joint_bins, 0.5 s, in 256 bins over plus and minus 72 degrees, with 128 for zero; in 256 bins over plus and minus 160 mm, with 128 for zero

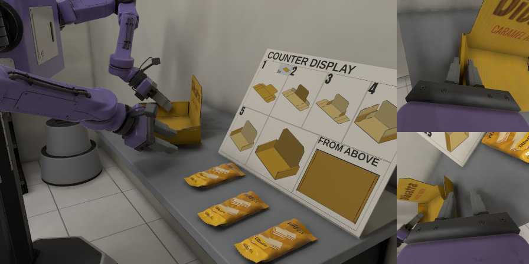R joints 94 91 54 132 7 22 102, 472 -253 52, 74 39 -55, -1 -81 -59, 36. L joints 106 34 46 131 2 80 100, 474 107 38, 73 -6 -68, -1 -100 7, 19. Torso joints 711. Base. Camera 462 -1073 386, 9 93 -35, 100 -10 0

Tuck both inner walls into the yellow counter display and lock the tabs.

129 117 129 122 128 124 137 98 128 128 128 128 128 128 128 25 128 128 128 128
